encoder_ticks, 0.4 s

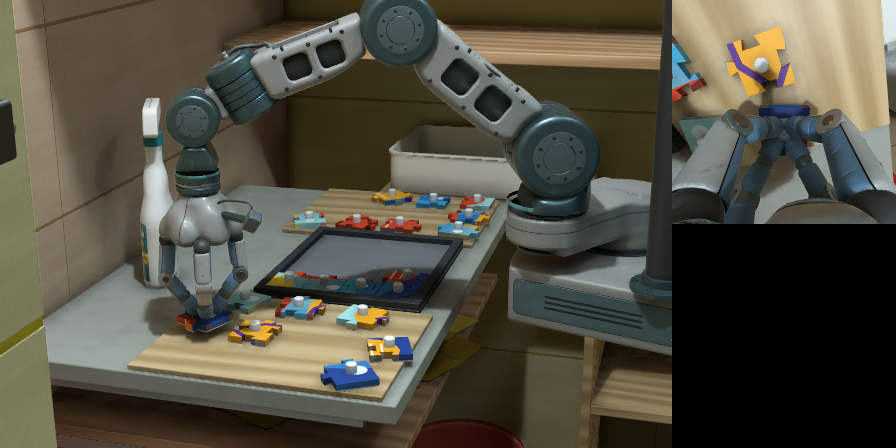R joints -73 37 43 77 0 60 -4, 488 436 49, -1 0 -100, 76 65 0, 9, tips 0 -14 157, 14 0 157, 0 14 157, -14 0 157. Torso joints 550. Base. Camera -466 1528 614, 53 -79 -30, -83 -55 -2
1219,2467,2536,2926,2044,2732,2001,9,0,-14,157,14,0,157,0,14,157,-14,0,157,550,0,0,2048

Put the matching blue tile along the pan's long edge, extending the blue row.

1198,2532,2420,3070,2054,2707,1918,0,0,-6,153,3,0,151,0,3,151,-3,0,151,550,0,0,2048
